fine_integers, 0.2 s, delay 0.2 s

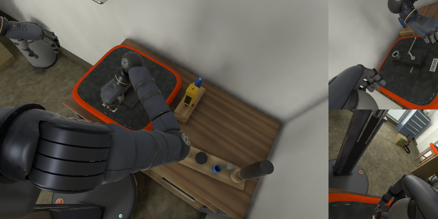R 346 -142 158, 0 0 -100, -70 71 0, 0, tips 15 36 124, 16 58 126, 6 43 72, -10 40 64, -22 39 58. L 441 131 300, 6 -8 -99, -54 84 -10, 61, tips 15 -9 125, 21 -85 126, 4 -85 125, -12 -86 122, -27 -88 109. Base. Camera 22 -361 902, 43 3 -90, 19 -98 6
34559,-14225,15808,11939,-29027,53,0,1496,3575,12447,1578,5780,12599,650,4346,7163,-967,4026,6402,-2159,3901,5786,44073,13127,29964,-8748,29792,-1525,6115,1462,-891,12467,2096,-8495,12570,411,-8518,12531,-1239,-8597,12163,-2720,-8775,10938,0,0,0

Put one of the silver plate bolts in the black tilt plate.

40772,-6573,15228,11947,-29072,5,39,1519,3831,12409,1604,5602,12497,646,4339,7144,-972,4036,6390,-2140,3900,5777,44067,13129,29970,-8750,29798,-1542,6118,1471,-858,12467,2093,-8574,12573,409,-8511,12535,-1243,-8577,12162,-2716,-8758,10943,-1,0,-3
